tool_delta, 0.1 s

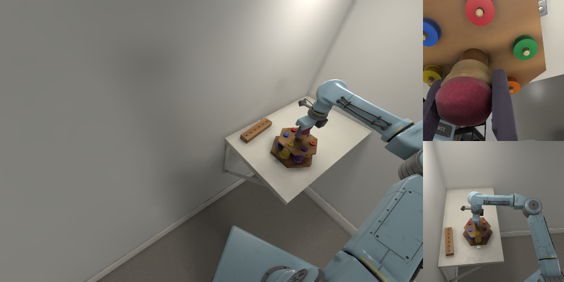R 419 515 500, 0 100 1, 90 -1 44, 46. Base. Camera 656, 0 76 65, 100 0 0

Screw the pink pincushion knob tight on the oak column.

R487497500501500556495 B500500500
